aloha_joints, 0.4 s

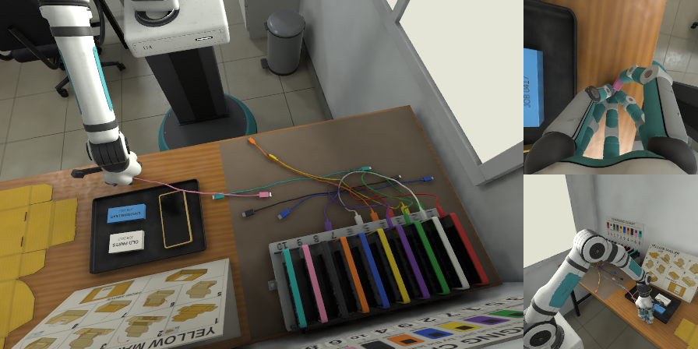R joints 12 39 102 -26 49 -127, 541 -184 842, -18 -30 -94, -71 70 -8, 2, tips 0 -7 148, 34 -12 146, 8 8 146, -2 8 151, -8 -1 151. Torso joints 654. Base. Camera 937 183 1599, -38 6 -92, 20 98 -2
[0.204, 0.686, 1.782, -0.458, 0.853, -2.222, 0.01, 0.000, -0.007, 0.148, 0.034, -0.012, 0.146, 0.008, 0.008, 0.146, -0.002, 0.008, 0.151, -0.008, -0.001, 0.151, 0.654, 0.000, 0.000, 0.000]

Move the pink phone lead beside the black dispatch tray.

[0.204, 0.687, 1.780, -0.458, 0.854, -2.223, 0.40, 0.000, -0.042, 0.147, 0.042, -0.014, 0.147, 0.025, 0.035, 0.147, -0.025, 0.035, 0.147, -0.041, -0.013, 0.147, 0.654, 0.000, 0.000, 0.000]
